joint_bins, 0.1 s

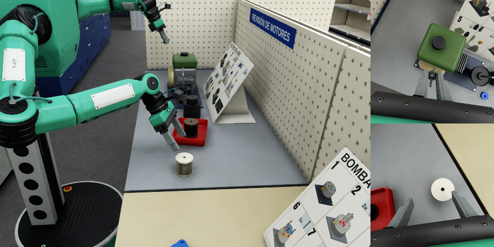R joints 34 67 -48 118 -139 74 64, 563 -402 108, 49 -14 -86, -29 -96 -1, 78. L joints 84 70 -79 128 -112 86 71, 532 337 267, 43 8 -90, 23 -97 2, 16. Torso joints 732. Base. Camera 526 -1236 614, 6 88 -47, 100 -7 1

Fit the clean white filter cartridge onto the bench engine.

127 129 128 125 129 126 126 181 128 128 128 128 128 128 128 1 128 128 128 128
